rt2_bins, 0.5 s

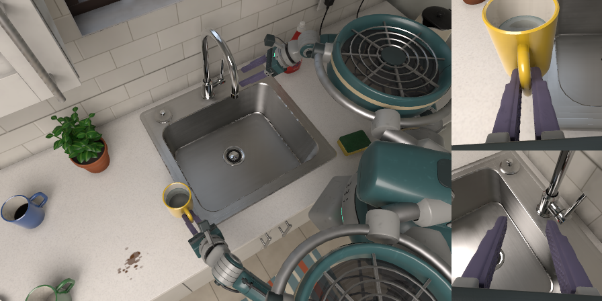R 454 -396 358, 74 12 -66, 14 -99 -1, 48. L 503 62 255, 64 -55 -53, -65 -76 1, 11. Camera 336 287 1141, 12 -46 -88, -97 -26 0

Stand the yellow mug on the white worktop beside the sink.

0 110 185 155 122 141 185 101 138 177 98 129 128 145 255
